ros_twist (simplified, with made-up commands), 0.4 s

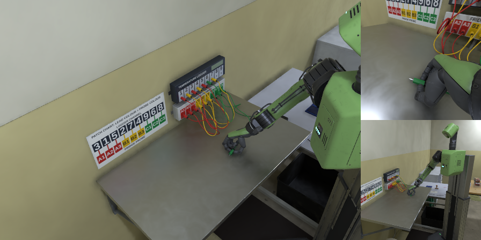R 319 -337 -3, 24 37 -90, 83 -56 -1, 3, tips 17 33 107, 18 59 108, 7 44 74, -10 40 66. Base. Camera 498 619 1030, 3 -76 -65, -100 3 -8

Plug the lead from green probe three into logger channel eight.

twist: {linear: {x: 0.000, y: 0.000, z: -0.003}, angular: {x: 0.01, y: 0.01, z: 0.00}}
gripper: {position: 0.000}
thumb: {thumb_x: 0.004, thumb_y: 0.027, thumb_z: -0.011}
index: {index_x: 0.006, index_y: -0.024, index_z: -0.011}
middle: {middle_x: 0.000, middle_y: 0.000, middle_z: -0.011}
ring: {ring_x: 0.000, ring_y: 0.000, ring_z: -0.012}
cmd_vel: {linear: {x: 0.000, y: 0.000}, angular: {z: 0.000}}
